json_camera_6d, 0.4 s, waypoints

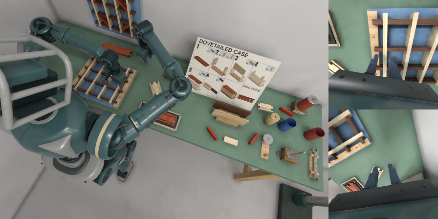R -88 -274 939, -2 32 95, 57 -78 27, 28. L -253 -142 965, -6 41 91, -83 -53 19, 28. Base. Camera 1783, 6 -41 -91
{"right": {"position": [-0.088, -0.274, 0.939], "rotation": [-0.824, -0.542, 0.167, 0.567, -0.778, 0.270], "gripper": 0.028}, "left": {"position": [-0.253, -0.142, 0.965], "rotation": [-0.555, 0.744, -0.373, -0.830, -0.526, 0.187], "gripper": 0.028}, "base": [0.000, 0.000, 0.000]}

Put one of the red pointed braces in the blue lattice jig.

{"right": {"position": [-0.063, -0.279, 0.943], "rotation": [-0.909, -0.400, 0.118, 0.417, -0.865, 0.278], "gripper": 0.028}, "left": {"position": [-0.218, -0.153, 0.976], "rotation": [-0.556, 0.746, -0.368, -0.830, -0.525, 0.190], "gripper": 0.028}, "base": [0.000, 0.000, 0.000]}
